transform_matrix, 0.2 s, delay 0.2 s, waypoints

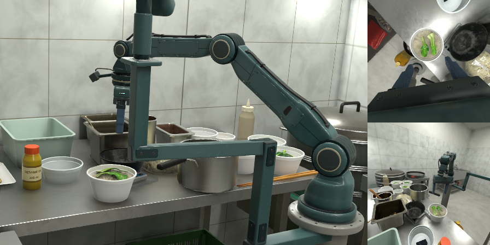R 534 312 1021, 4 2 -100, 91 -42 2, 80. Camera -854 919 1409, 84 -50 -24, -49 -87 7
matrix: 0.415 0.909 0.035 0.534 0.909 -0.416 0.025 0.312 0.037 0.022 -0.999 1.021; gripper: 0.080

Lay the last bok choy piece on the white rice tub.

done
